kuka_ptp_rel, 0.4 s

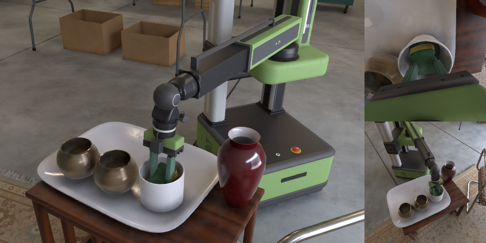R joints 59 263 1 -83 -6, 471 -699 538, 8 -10 -99, 80 59 0, 43. Torso joints 292. Camera 1305 -988 1253, -79 34 -51, 38 92 2

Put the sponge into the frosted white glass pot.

PTP_REL {A1 0.01, A2 -0.8, A3 0.01, A4 0.15, A5 -0.01}
GRIP(40.9)
SET_torso({t1 -40.0})
